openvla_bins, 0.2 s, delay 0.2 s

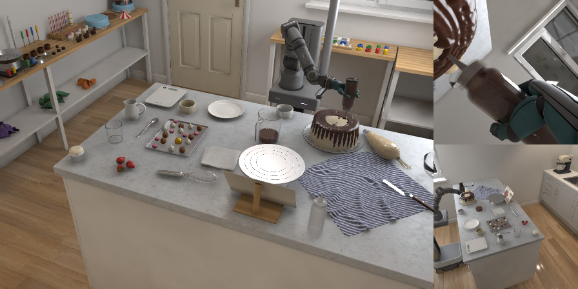R 629 -224 1951, 28 58 -76, 96 -15 24, 30, tips 12 18 104, 18 65 105, 4 55 105. Base. Camera 1162, 1 -82 -57

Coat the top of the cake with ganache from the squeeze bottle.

130 132 120 128 128 128 42 129 138 124 127 120 126 128 125 127 128 128 128
